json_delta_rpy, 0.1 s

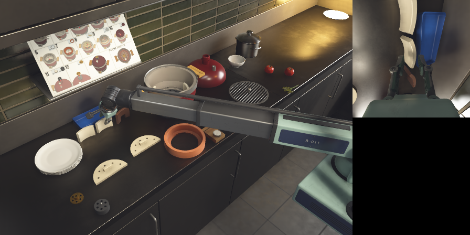R 999 486 83, 51 0 -86, 86 0 51, 34. Base. Camera -44 955 1028, 56 -50 -65, -67 -75 0

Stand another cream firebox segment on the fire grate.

{"arm": {"position": {"x": 0.8, "y": 0.1, "z": -1.5}}}
